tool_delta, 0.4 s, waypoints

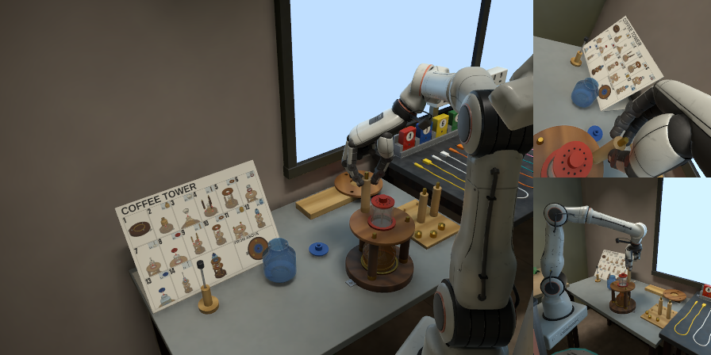R 224 662 1058, -1 100 -1, -98 -1 20, 15, tips 21 49 176, 34 85 178, 9 84 177, -14 61 79, -31 60 72. Base. Camera 935, -4 52 85, 100 7 0

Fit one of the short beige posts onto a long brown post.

R500500511499501500485t502520494i498489496m499491496r500500500l501500500
